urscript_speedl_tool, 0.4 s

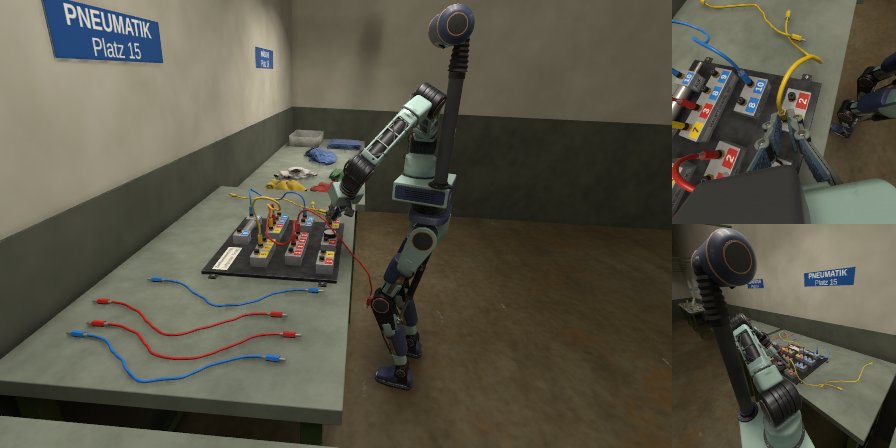R 5 477 1236, -27 76 59, 90 -1 44, 12. Base. Camera 1445, 2 38 93, 100 -4 0

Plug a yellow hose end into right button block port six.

speedl(in_tool([-0.017, 0.000, 0.025, 0.00, 0.00, 0.00]), a=5)
rq_move(255)
set_base([0.000, 0.000, 0.000])
